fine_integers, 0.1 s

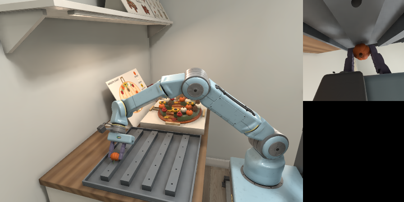R 659 245 909, 0 64 -77, -100 1 0, 35. Base. Camera 291 802 1363, 30 -89 -34, -95 -31 -4
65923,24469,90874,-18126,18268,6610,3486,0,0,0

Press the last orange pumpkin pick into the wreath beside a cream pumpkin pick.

65920,24474,90883,-18137,18272,6609,0,0,-20,0
